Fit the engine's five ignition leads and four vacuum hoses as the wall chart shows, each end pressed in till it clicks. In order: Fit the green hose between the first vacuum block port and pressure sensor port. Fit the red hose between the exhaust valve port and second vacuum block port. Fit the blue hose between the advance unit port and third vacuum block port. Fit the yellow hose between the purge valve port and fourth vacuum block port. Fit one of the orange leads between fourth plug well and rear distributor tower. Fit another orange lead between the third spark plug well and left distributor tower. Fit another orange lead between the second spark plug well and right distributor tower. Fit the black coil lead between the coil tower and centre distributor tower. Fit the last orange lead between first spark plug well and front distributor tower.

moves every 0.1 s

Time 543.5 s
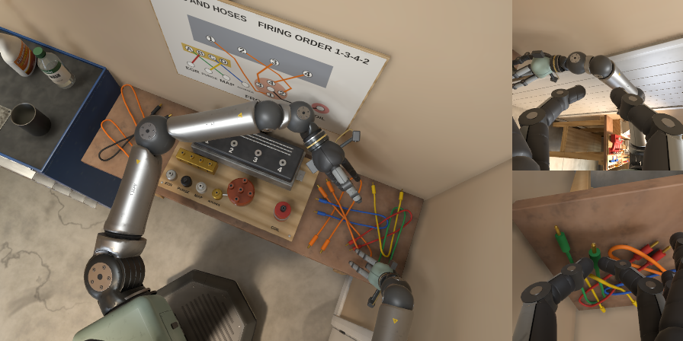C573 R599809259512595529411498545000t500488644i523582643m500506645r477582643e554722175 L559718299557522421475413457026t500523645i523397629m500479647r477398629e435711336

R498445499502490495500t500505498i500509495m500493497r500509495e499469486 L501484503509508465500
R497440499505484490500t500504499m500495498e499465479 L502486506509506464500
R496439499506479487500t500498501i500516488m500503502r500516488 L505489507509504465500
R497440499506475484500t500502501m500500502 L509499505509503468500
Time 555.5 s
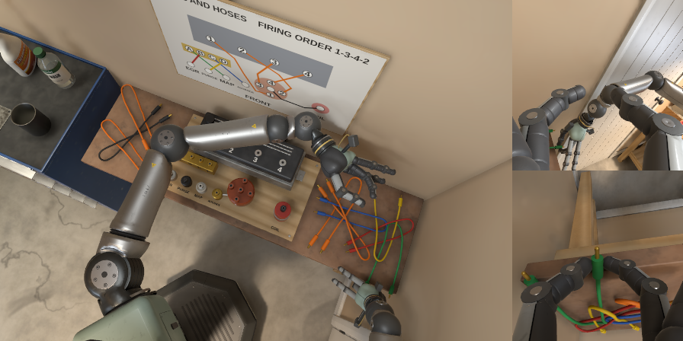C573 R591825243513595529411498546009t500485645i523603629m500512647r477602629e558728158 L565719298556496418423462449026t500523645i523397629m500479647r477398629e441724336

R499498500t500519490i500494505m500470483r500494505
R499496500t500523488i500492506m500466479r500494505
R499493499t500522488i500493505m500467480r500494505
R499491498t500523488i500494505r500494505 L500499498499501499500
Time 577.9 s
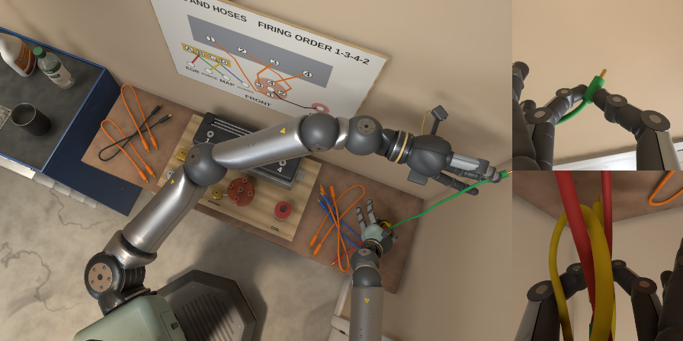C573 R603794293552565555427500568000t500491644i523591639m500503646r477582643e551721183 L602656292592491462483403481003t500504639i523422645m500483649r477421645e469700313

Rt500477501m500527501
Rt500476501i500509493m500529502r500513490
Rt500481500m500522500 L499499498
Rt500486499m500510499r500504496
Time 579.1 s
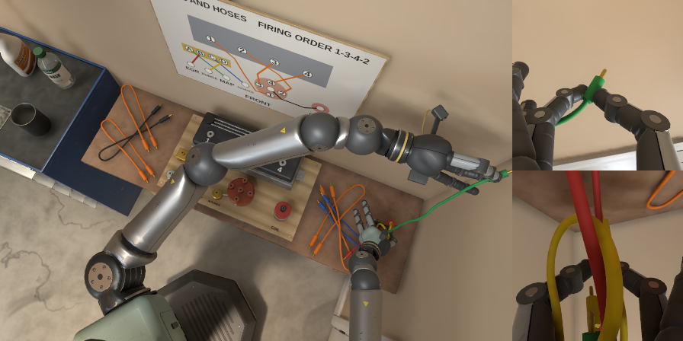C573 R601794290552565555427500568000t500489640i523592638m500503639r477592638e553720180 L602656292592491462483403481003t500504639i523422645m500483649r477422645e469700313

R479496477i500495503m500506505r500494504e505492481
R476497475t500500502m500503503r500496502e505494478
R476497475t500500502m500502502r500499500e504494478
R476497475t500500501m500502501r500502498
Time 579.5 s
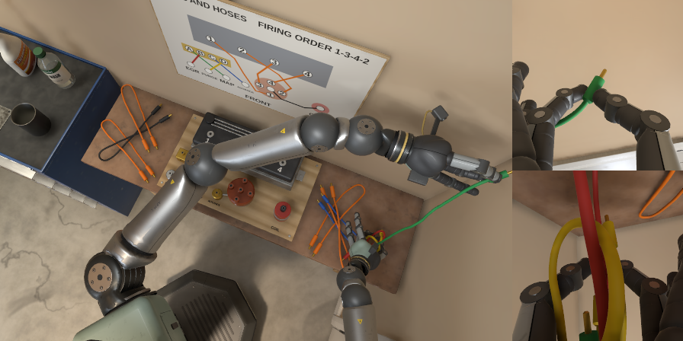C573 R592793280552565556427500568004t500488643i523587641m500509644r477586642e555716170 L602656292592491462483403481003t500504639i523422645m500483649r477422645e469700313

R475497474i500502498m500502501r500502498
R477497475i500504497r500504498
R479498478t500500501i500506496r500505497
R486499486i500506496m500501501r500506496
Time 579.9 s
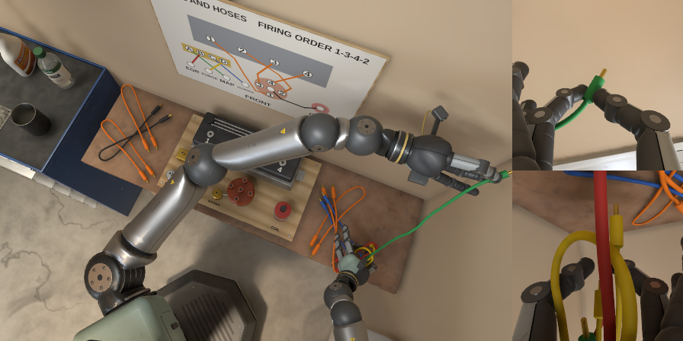C573 R582792270552565556427500568006t500487644i523590639m500511645r477591639e556714161 L602656292592491462483403481003t500504639i523422645m500483649r477422645e469700313

Ri500506496r500505496
R498500499i500505497r500505496
Ri500504497m500499500r500504497
Rr500503498
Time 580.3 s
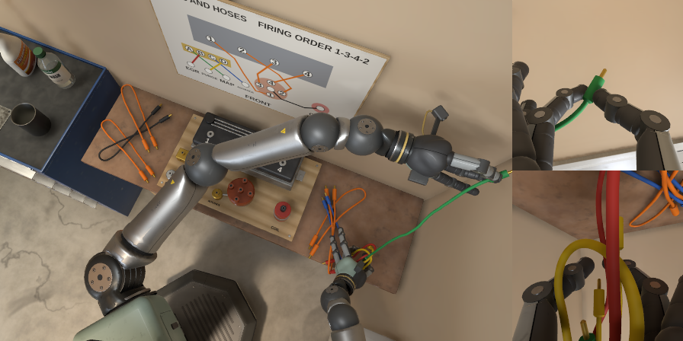C573 R581792269552565555427500568008t500487645i523597634m500513646r477596634e556714160 L603656292592491462483403481003t500504639i523422645m500483649r477422645e469700313

Ri500503497
R502500502t500495501i500504497m500504501r500502499e499498504
R508501509t500477503i500508493m500522503r500503498
R512501514t500459501i500506495m500540501r500504497
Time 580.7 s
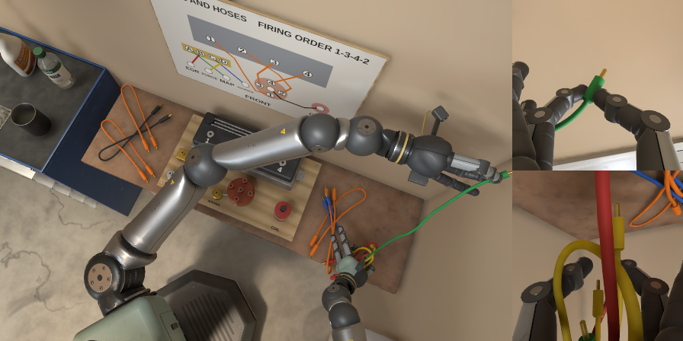C573 R583792271552565555427500568017t500483646i523597634m500517648r477599632e556714162 L602656292592491462483403481003t500504639i523422645m500483649r477422645e469700313

R513502515t500458499m500541499r500503497
R514502515t500463496i500504496m500533496
R513502515t500481497i500504496m500516497
R512501514t500492499m500505499
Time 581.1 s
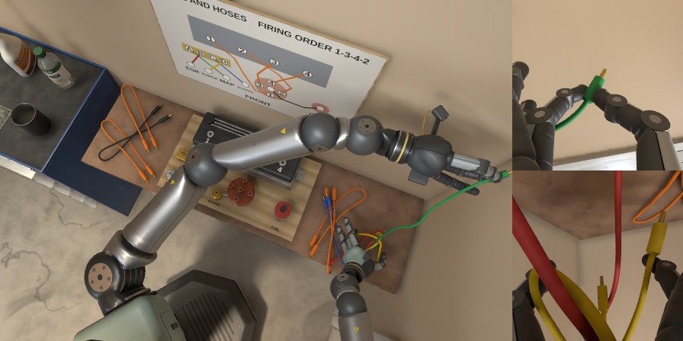C573 R589794278552565555427500568100t500441645i523599632m500558646r477602630e555716168 L603656292592491462483403481003t500504639i523422645m500483649r477422645e469700313

R512501513t500499500i500502498
R509501509
R503500504
hold
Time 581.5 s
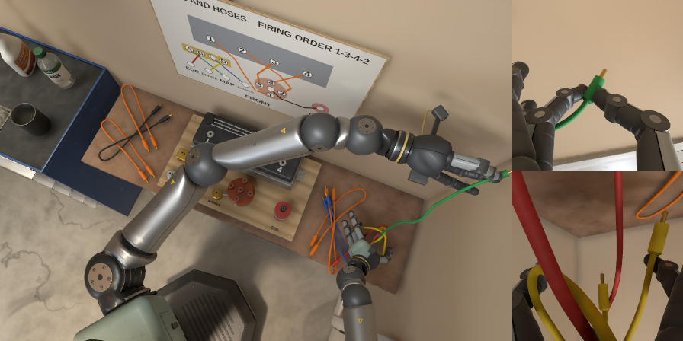C573 R593794282552565556427500568101t500440645i523598633m500559646r477602629e555718171 L603656292592491462483403481003t500504639i523422645m500483649r477422645e469700313

Ri500503498
hold
Ri500504496
Ri500503497
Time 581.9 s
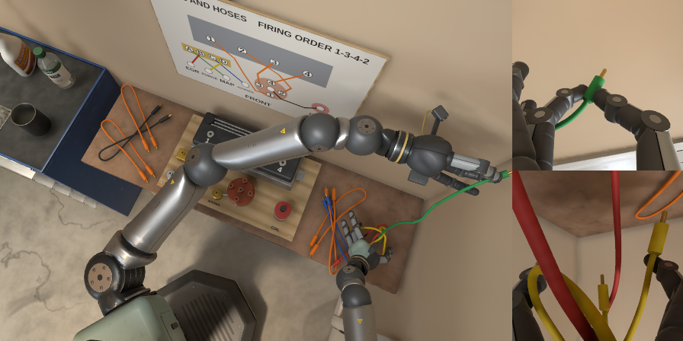C573 R593794282552565556427500568101t500440645i523600632m500558647r477602629e555718171 L602656292592491462483403481003t500504639i523422645m500483649r477422645e469700313

hold
hold
Ri500501499
hold
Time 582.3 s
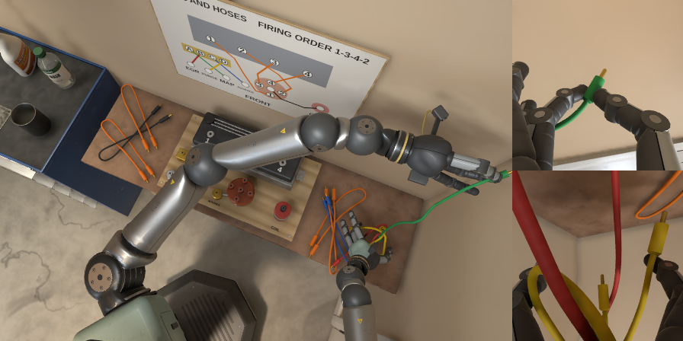C573 R593794282552565556427500568101t500440645i523602629m500558647r477602629e555718171 L602656292592491462483403481003t500504639i523422645m500483649r477422645e469700313

hold
Rt500498500m500502500 L495490501
Rt500494500m500505500 L493482503
Rt500491500m500509500 L491477503
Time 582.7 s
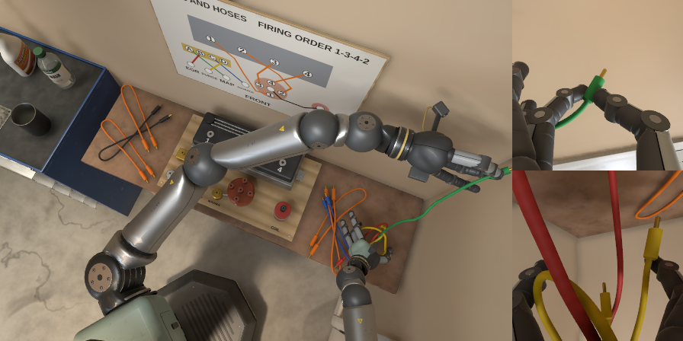C573 R593794282552565556427500568104t500438645i523602629m500560647r477602629e555718171 L601652293592491462483403481003t500504639i523422645m500483649r477422645e469698312

Rt500489500m500511500 L491477502
R496505496t500490500m500510500 L491478503
R493512492e501505498 L492478504
R490514488e502506495 L492479503
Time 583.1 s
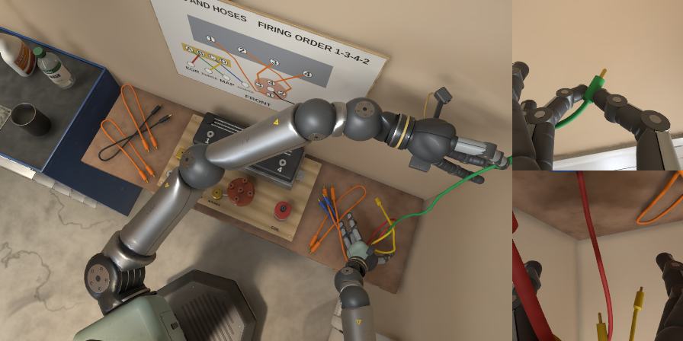C573 R591797280552565556427500568126t500427645i523602629m500573646r477602629e555719170 L598643295592491461483403481003t500504639i523422645m500483649r477422645e468691309

R487512486e502505492 L493482502
R484509483e502503489 L495489500
R483506482e502501489
R483502482e502500488
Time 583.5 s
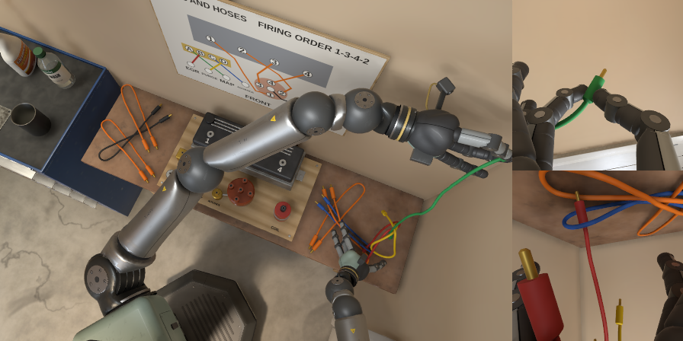C573 R585801274552565556427500568126t500425645i523602629m500573647r477602629e556720166 L597638296592492461483403481003t500504639i523422645m500483649r477422645e468687306

R483500481e502499488 L498500499
R482499482e501499486
R482499482e501500487
R483499482e501500489
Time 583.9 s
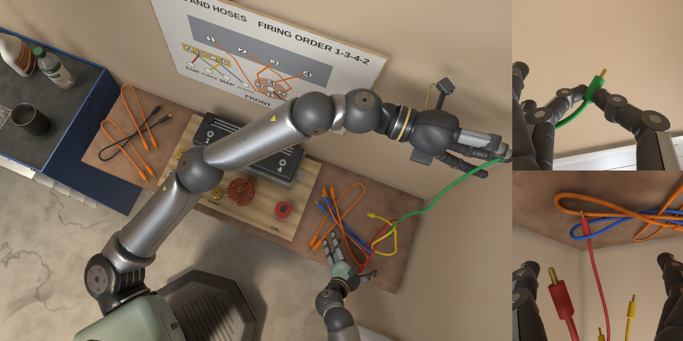C573 R578802266552565556427500568126t500425645i523602629m500573647r477602629e557719159 L597639296592491462483403481003t500504639i523422645m500483649r477422645e468687306

R484499483e500498489
R490499490
hold
hold
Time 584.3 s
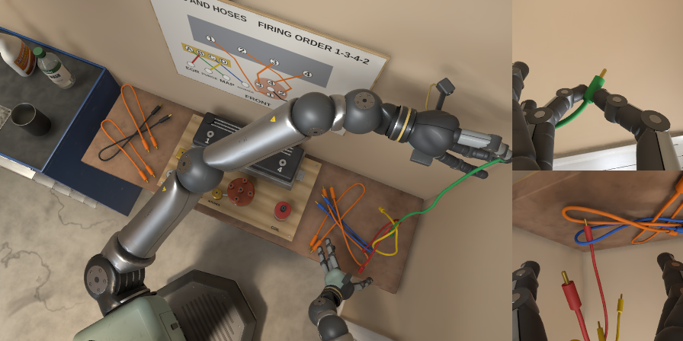C573 R574801262552565556427500568126t500425645i523602629m500573647r477602629e557718156 L597638296592491462483403481003t500504639i523422645m500483649r477422645e468687306

hold
hold
hold
hold
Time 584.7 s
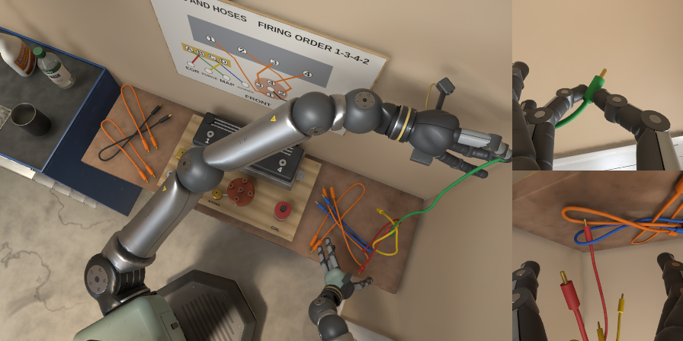C573 R574802262552565556427500568126t500425645i523602629m500573647r477602629e557718157 L597639296592491462483403481003t500504639i523422645m500483649r477422645e468687306

R499499499 L497500499
L497500499
hold
hold
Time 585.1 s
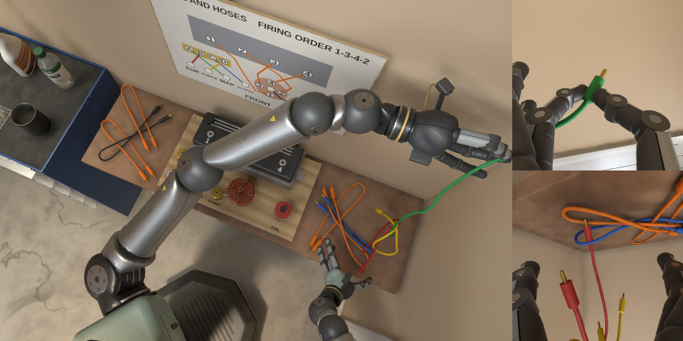C573 R574802262552565556427500568126t500425645i523602629m500573647r477602629e557718156 L597639296592491462483403481003t500504639i523422645m500483649r477422645e468688307

hold
hold
hold
hold
hold
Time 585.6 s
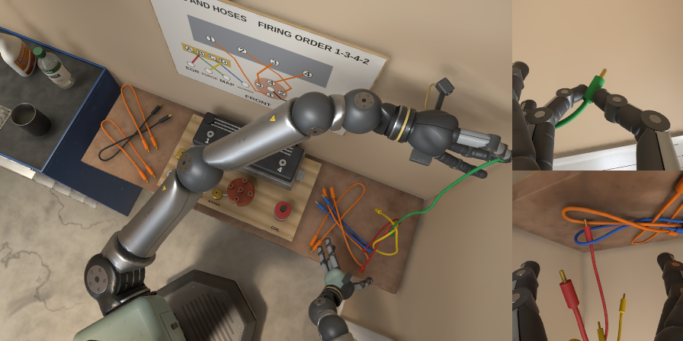C573 R574802262552565556427500568126t500425645i523602629m500573647r477602629e557718156 L597639296592491462483403481003t500504639i523422645m500483649r477422645e468688307

Rt500504500m500496500
Rt500507500m500493500
Rt500510500m500490500
Rt500511500m500490500
Rt500509500m500489500
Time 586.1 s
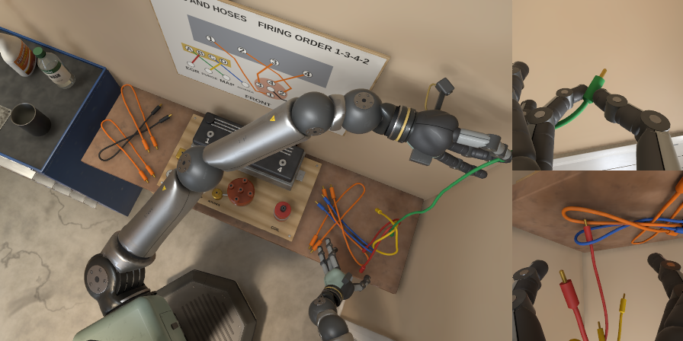C573 R574802262552565556427500568107t500436645i523602629m500561647r477602629e557718156 L597639296592491462483403481003t500504639i523422645m500483649r477422645e468688307

Rt500508500m500489500
Rt500506500m500489500
Rt500506500m500489500
Rt500506499m500489500
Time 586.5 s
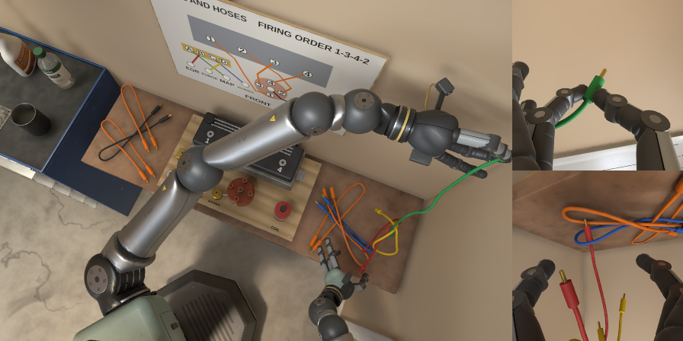C573 R574802262552565556427500568087t500443646i523602629m500548647r477602629e557718156 L597639296592491462483403481003t500504639i523422645m500483649r477422645e468688307

Rt500507499m500489500
Rt500508499m500488500
Rt500509500m500488500
Rt500509500m500488500
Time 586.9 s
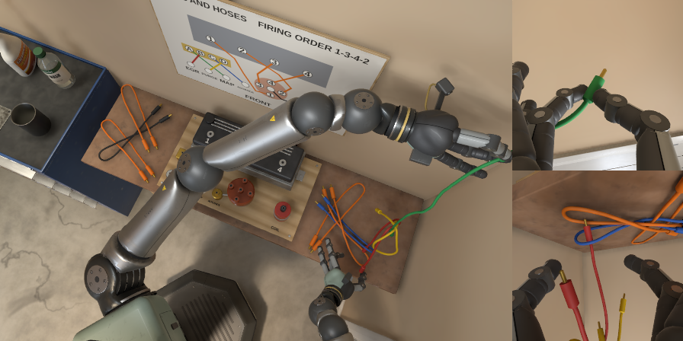C573 R574802262552565556427500568066t500452645i523602629m500535647r477602629e557718156 L597639296592491462483403481003t500504639i523422645m500483649r477422645e468688307

Rt500509500m500488500
Rt500509500m500488500
Rt500509500m500494500
Rt500510500m500494500
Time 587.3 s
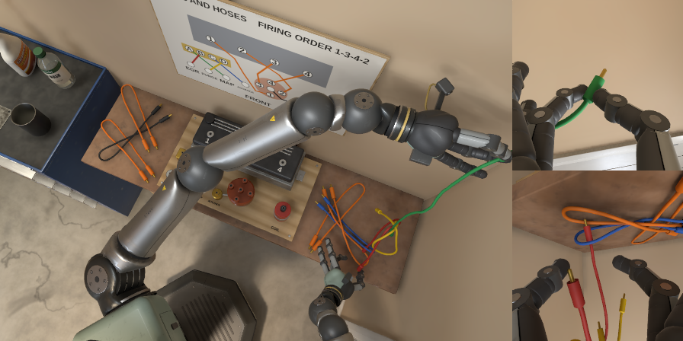C573 R574802262552565556427500568045t500461645i523602629m500524647r477602629e557718156 L597639296592491462483403481003t500504639i523422645m500483649r477422645e468688307

Rt500511500
Rt500512500
Rt500512500
Rt500505499i500499501m500491497r500499501
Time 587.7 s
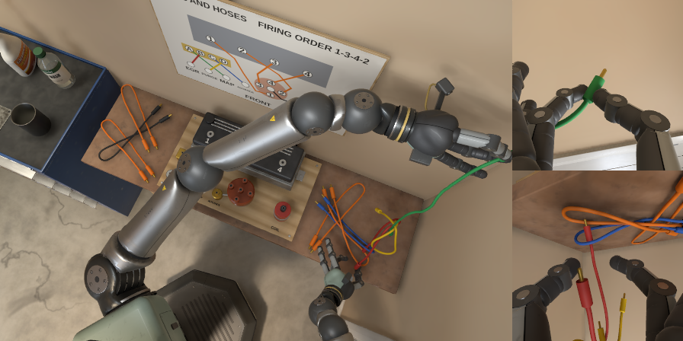C573 R574802262552565556427500568030t500473645i523602629m500521647r477602629e557718156 L597639296592491462483403481003t500504639i523422645m500483649r477422645e468688307

Rt500501500i500501500m500500499r500501500
Rt500502500m500501500
Rt500503500
R497497495i500499501
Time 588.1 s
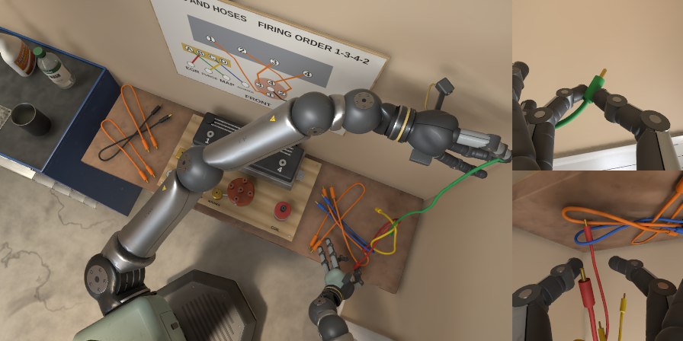C573 R574802262552565556427500568027t500475645i523602630m500520646r477602630e557718156 L597639296592491462483403481003t500504639i523422645m500483649r477422645e468688307

R495494487i500501499
R494490479500499500500i500501499
R494488474500498500500t500501500
R496485474500496500500
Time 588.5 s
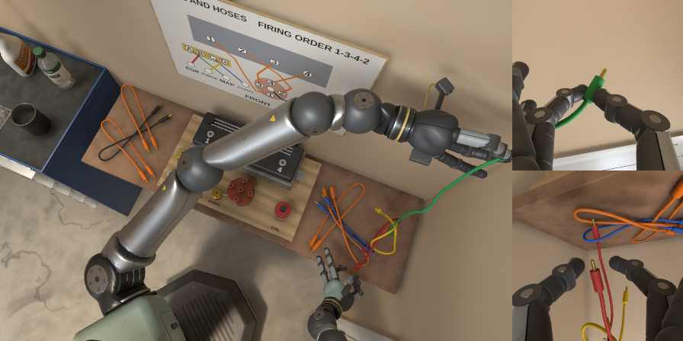C573 R572798253551565557425500566026t500477645i523601630m500520646r477601630e557716148 L597639296592491462483403481003t500504639i523422645m500483649r477422645e468688307

R500482476500495500500e495490465
R505479480500494500500
R509478483500493501500
R512477486500492501500
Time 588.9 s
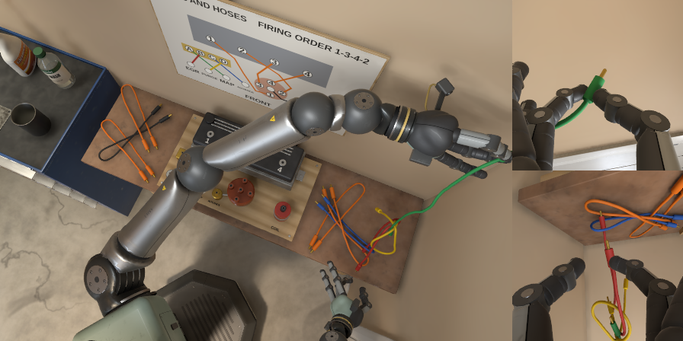C573 R575789244545565562419500559026t500477645i523601630m500520646r477601630e554713132 L597639296592491462483403481003t500504639i523422645m500483649r477422645e468688307

R513475489500491500500
R515475491500491500500
R516476494500492500500
R517475497500492499500
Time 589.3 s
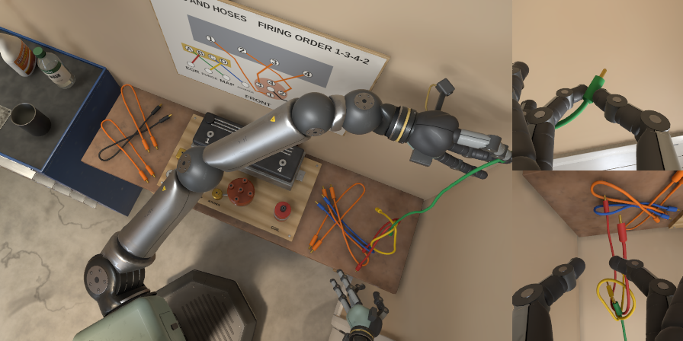C573 R581779241536565567412500548026t500477645i523601630m500520646r477601630e550711121 L597639296592492462483403481003t500504639i523422645m500483649r477422645e468688307

R517476499500492499500e496493495
R516476503500492500500e498492500
R516477507500492500500e500491506
R515479512501492500500
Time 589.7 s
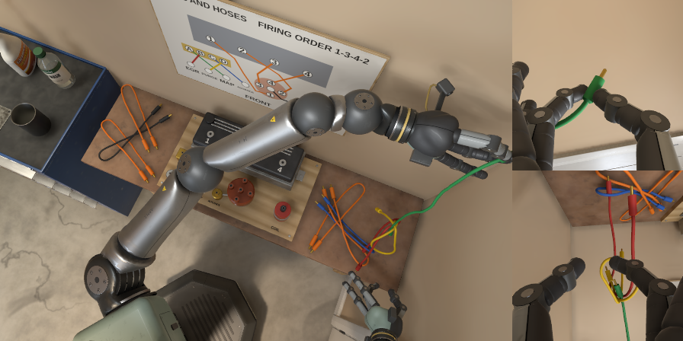C573 R589769243528565571407500537026t500477645i523601630m500520646r477601630e549708120 L597639296592492462483403481003t500504639i523422645m500483649r477422645e468688307

R514481517501493500500
R512484521500495500500
R510485523500497499500
R508488521501498499500
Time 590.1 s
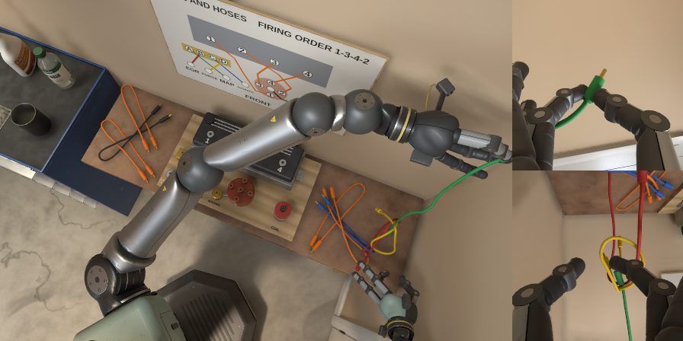C573 R594762252523564573405500530026t500477645i523601630m500520646r477601630e551705128 L597639296592492462483403481003t500504639i523422645m500483649r477422645e468688307

R507489518
R505492512500500500500
R502495506
hold
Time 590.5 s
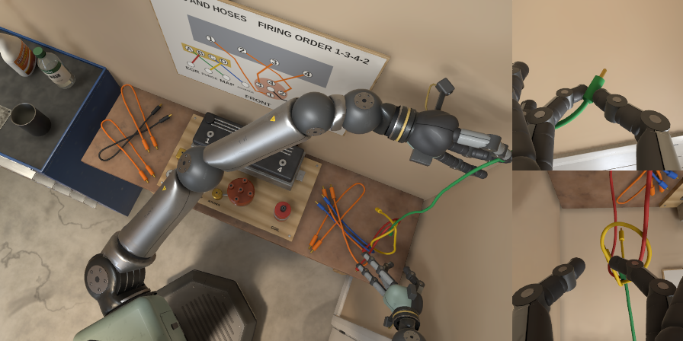C573 R597760257523564573404500530026t500477645i523601630m500520646r477601630e552704133 L597639296592492462483403481003t500504639i523422645m500483649r477422645e468688307

hold
hold
R499507509
R500515519
R501519523
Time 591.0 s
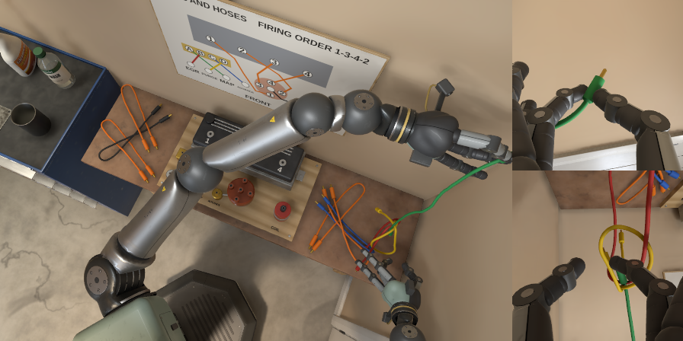C573 R597763260523564573405500530026t500477645i523601630m500520646r477601630e553705138 L597639295592492462483403481003t500504639i523422645m500483649r477422645e468688307

R502517522e505506526
R502514518
R502511514
R501506507
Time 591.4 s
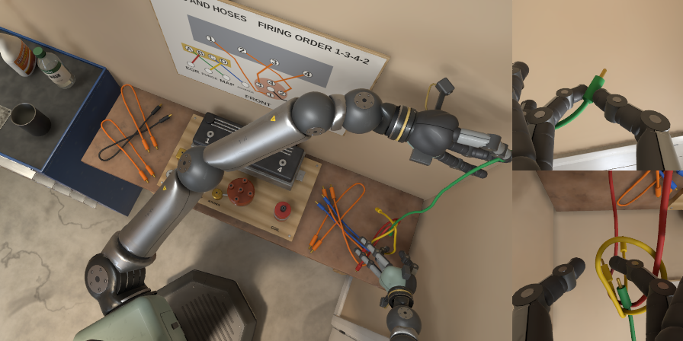C573 R599770269523564573405500530026t500477645i523601630m500520646r477601630e555707146 L597639296592492462483403481003t500504639i523422645m500483649r477422645e468688306

hold
hold
hold
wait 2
R498497498t500501500m500499500
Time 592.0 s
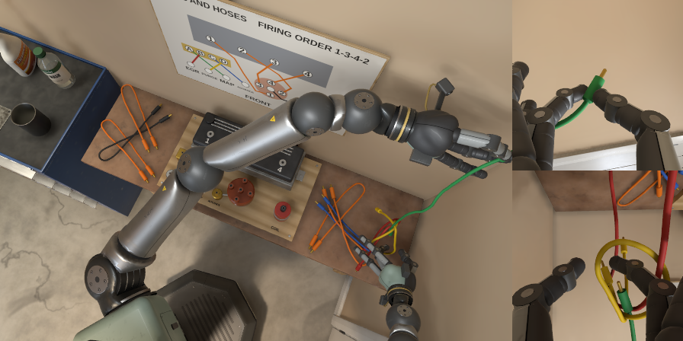C573 R599770269523564573405500530026t500477645i523601630m500520646r477601630e555708147 L597639296592491462483403481003t500504639i523422645m500483649r477422645e468688306

R498496496t500505500m500496500
Rm500495500
Rt500505500
Rt500505500m500495500
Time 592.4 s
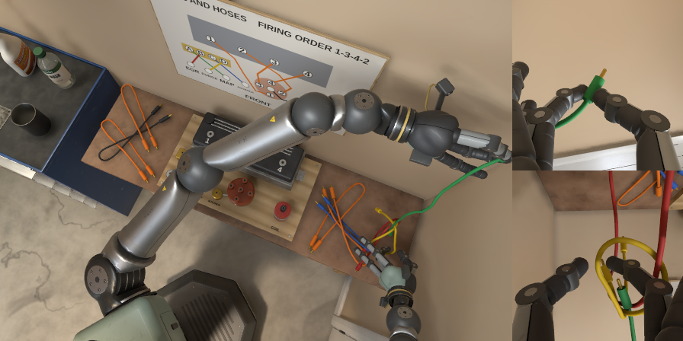C573 R599770268523564574405500530017t500481645i523601630m500516646r477601630e555707146 L597639296592492462483403481003t500504639i523422645m500483649r477422645e468688306

Rt500505500m500495500
Rt500505500m500495500
Rt500505500m500495500
Rt500505500m500495500
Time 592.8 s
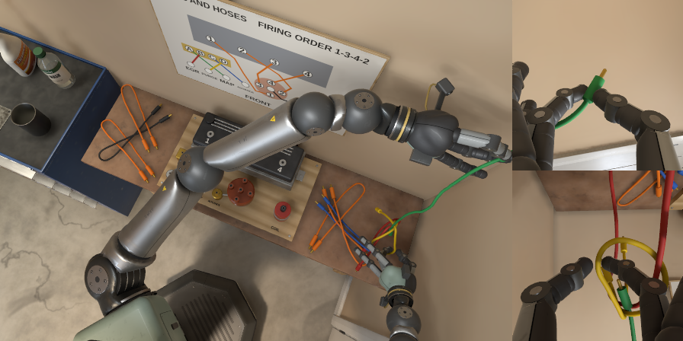C573 R599770268523564573405500530007t500486645i523601630m500511647r477601630e555707146 L597639296592492462483403481003t500504639i523422645m500483649r477422645e468688306

Rt500505500m500495500
Rt500505500m500495500
Rt500505500m500494500
Rt500506499m500493499
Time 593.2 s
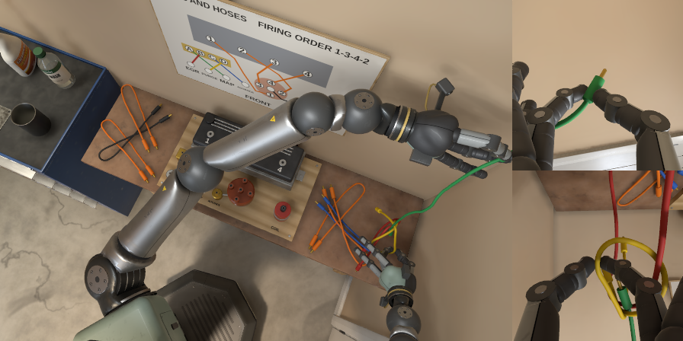C573 R599770268523564573405500530003t500488646i523601630m500509648r477601630e555707146 L597639296592492462483403481003t500504639i523422645m500483649r477422645e468688306

Rt500505498m500494497r500501499
Rt500518492i500499501m500476487r500499501
Rt500528484i500496503m500461474r500496503
R500505501500501500500t500532479i500493506m500455465r500493505 L495499501
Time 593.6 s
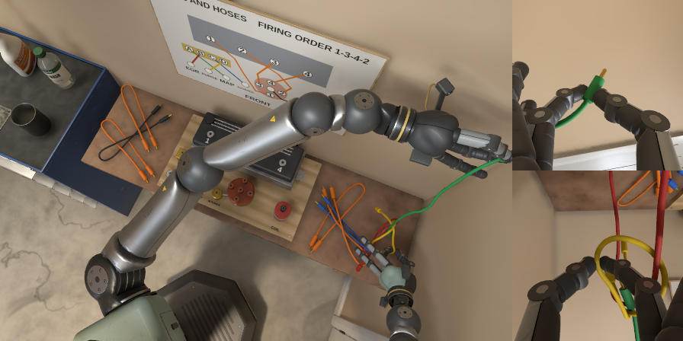C573 R599770268523564573405500530000t500491645i523599633m500508647r477599633e555707146 L597639296592492462483403481003t500504639i523422645m500483649r477422645e468688306

R501513502500503500500i500493506r500493506 L491499505
R502520504500504500500t500531480i500494505r500494505 L489499508
R503523505500505500500i500494504m500456466r500493504 L490499508
R503525504499506500500t500528482r500493504 L490499507
